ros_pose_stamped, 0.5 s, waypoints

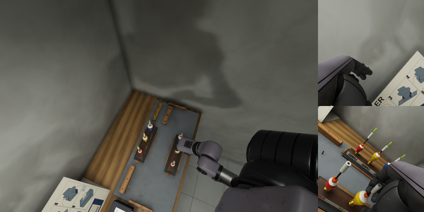R 203 -280 163, 1 -9 -100, 98 17 0, 24, tips 16 27 124, 23 72 126, 5 60 123, -11 40 66, -27 38 60. L 450 340 395, 0 0 -100, -100 0 0, 96, tips 15 12 123, 26 -105 124, 5 -106 125, -16 -106 122, -40 -102 103. Base. Head -54 60. Camera 199 -54 987, 29 -40 -87, -81 -58 0
right_pose: {position: {x: 0.2028, y: -0.2798, z: 0.1633}, orientation: {x: 0.642, y: 0.765, z: -0.029, w: 0.033}}
right_gripper: {position: 0.0237}
right_thumb: {thumb_x: 0.0155, thumb_y: 0.0273, thumb_z: 0.1244}
right_index: {index_x: 0.0227, index_y: 0.0722, index_z: 0.1261}
right_middle: {middle_x: 0.0050, middle_y: 0.0598, middle_z: 0.1228}
right_ring: {ring_x: -0.0113, ring_y: 0.0400, ring_z: 0.0661}
right_little: {little_x: -0.0270, little_y: 0.0376, little_z: 0.0596}
left_pose: {position: {x: 0.4498, y: 0.3400, z: 0.3955}, orientation: {x: -0.707, y: 0.707, z: 0.000, w: 0.000}}
left_gripper: {position: 0.0960}
left_thumb: {thumb_x: 0.0150, thumb_y: 0.0120, thumb_z: 0.1231}
left_index: {index_x: 0.0259, index_y: -0.1054, index_z: 0.1244}
left_middle: {middle_x: 0.0050, middle_y: -0.1062, middle_z: 0.1253}
left_ring: {ring_x: -0.0161, ring_y: -0.1063, ring_z: 0.1217}
left_little: {little_x: -0.0397, little_y: -0.1020, little_z: 0.1032}
base: {forward: 0.0000, left: 0.0000, turn_left: 0.000}
head: {pan: -0.948, tilt: 1.052}

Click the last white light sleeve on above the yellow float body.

right_pose: {position: {x: 0.2013, y: -0.2796, z: 0.1588}, orientation: {x: 0.642, y: 0.765, z: -0.030, w: 0.033}}
right_gripper: {position: 0.0234}
right_thumb: {thumb_x: 0.0154, thumb_y: 0.0267, thumb_z: 0.1245}
right_index: {index_x: 0.0222, index_y: 0.0660, index_z: 0.1254}
right_middle: {middle_x: 0.0050, middle_y: 0.0661, middle_z: 0.1251}
right_ring: {ring_x: -0.0116, ring_y: 0.0399, ring_z: 0.0654}
right_little: {little_x: -0.0266, little_y: 0.0377, little_z: 0.0590}
left_pose: {position: {x: 0.4495, y: 0.3400, z: 0.3956}, orientation: {x: -0.707, y: 0.707, z: 0.000, w: 0.000}}
left_thumb: {thumb_x: 0.0150, thumb_y: 0.0119, thumb_z: 0.1231}
base: {forward: 0.0000, left: 0.0002, turn_left: 0.000}
